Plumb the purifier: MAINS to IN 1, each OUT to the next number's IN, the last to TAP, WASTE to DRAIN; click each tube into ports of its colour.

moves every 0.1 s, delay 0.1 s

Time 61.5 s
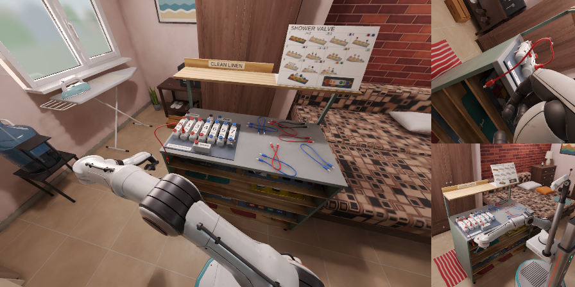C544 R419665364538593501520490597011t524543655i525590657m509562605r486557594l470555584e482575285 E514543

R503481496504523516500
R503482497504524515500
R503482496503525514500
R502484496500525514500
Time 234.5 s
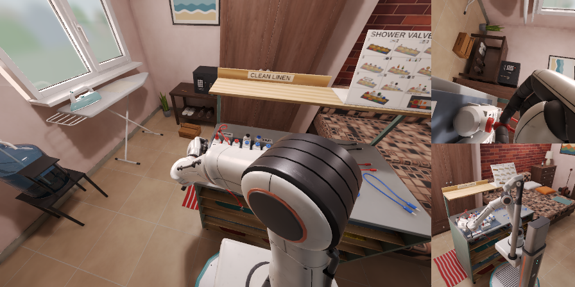C544 R495650388567553553440496580000t525551655i526579658m509564589r486562579l469560572e526541274 E514543

R500509500
R501509500
R501511500t505532481i507468477
R501514500
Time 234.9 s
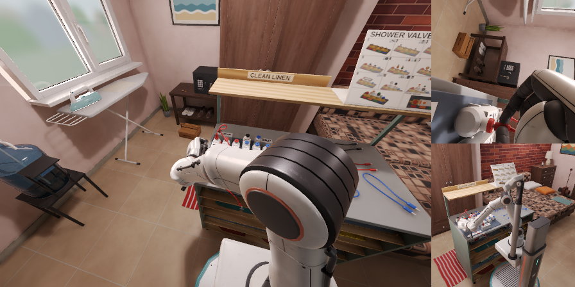C544 R495651388566553553440496580000t523552655i526579658m509564589r486562579l469560572e525542275 E514543

R501514500
R500511499
hold
hold
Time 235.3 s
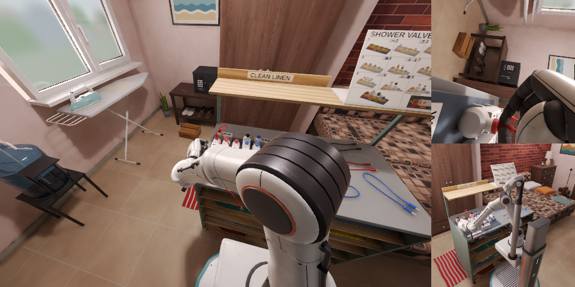C544 R495652388566553553440496580000t519552655i526578659m509564589r486562579l469560572e524542276 E514543

R500510499
R500511499
R500512499
hold
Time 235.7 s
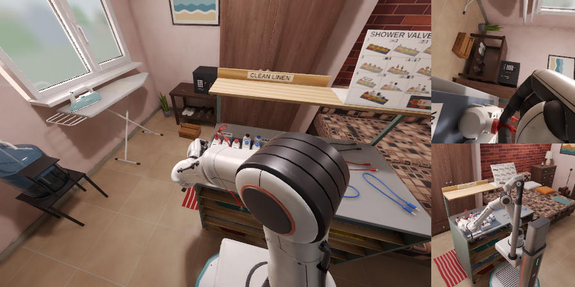C544 R495652388566553553440495580000t519552655i526578659m509564589r486562579l469560572e524542276 E514543

hold
R499504499
R498497499
R498496499
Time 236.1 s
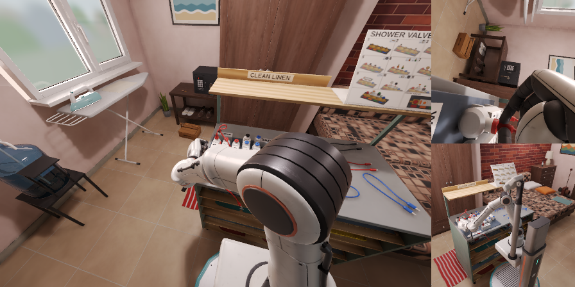C544 R495652387566553553440496580000t520552655i526578659m509564589r486562579l469560572e525542275 E514543

hold
hold
R501499499
hold
hold
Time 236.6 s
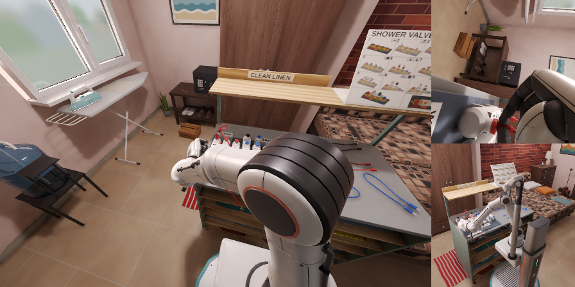C544 R495652388567553553440497580000t520551655i526578659m509564589r486562579l469560572e525542275 E514543

hold
R501499499
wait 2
R501499499500500500500
Rt506524487i505477484
Rt501507497i501493496
Rt500499500i500501500
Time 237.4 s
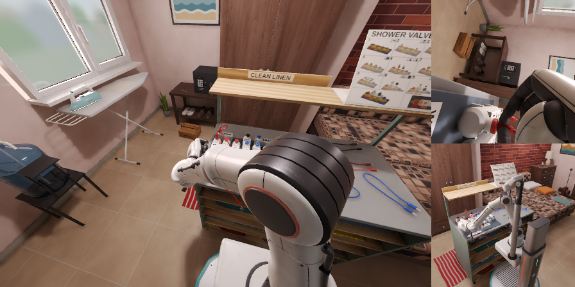C544 R495652387567553553440496580000t520551655i526578659m509564589r486562579l469560572e525542275 E514543

Rt500498500
Rt500498500i500502500
Rt500497500i500502500
Rt501494500i499508499m500499503r500499502l500499502
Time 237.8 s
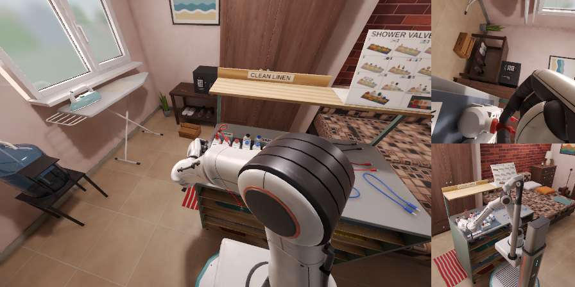C544 R495652387567553553440497580002t520549655i526580659m509564589r486562579l469560572e525542275 E514543

Rt503492500i499511498m500498509r500497505l501497504
Rt503497499i499507498m500497511r500497509l501497508
Rt502501500i499501499m500499510r500498505l501499505
R501498500t501503500i500498500m500500507r500500503l501500503
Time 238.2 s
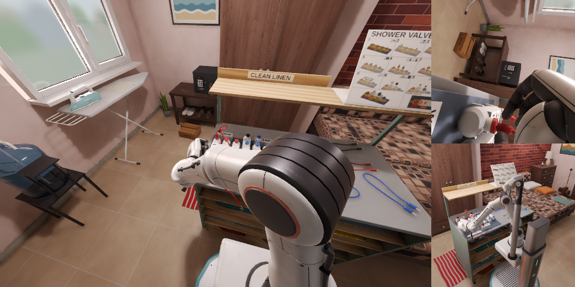C544 R495652388567553553440497580010t523543655i525589657m509561600r486558587l469556579e525542275 E514543

R501495500501500501500i500498500m500500503r500500503l501500502
R502491500503500502500m500501503
R503490500504500502500r500500503l500500502
R504490501503500503500r500500503l500500502
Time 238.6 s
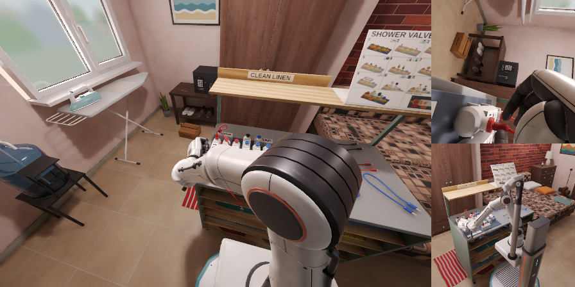C544 R496649388565552554440493579008t524545655i525588657m509562604r486559590l469556581e527541274 E514543

R504491502503500503500t500501500l500500502
R504492501503500502500r500499502l501500502
Rl501499501
Rr500499501l501499501
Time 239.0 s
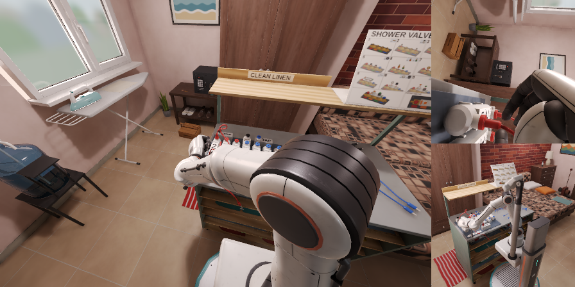C544 R497646389564553556440488579007t524546655i525588657m509562605r486558593l470556584e529540272 E514543

hold
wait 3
R502499500
R503499500
hold
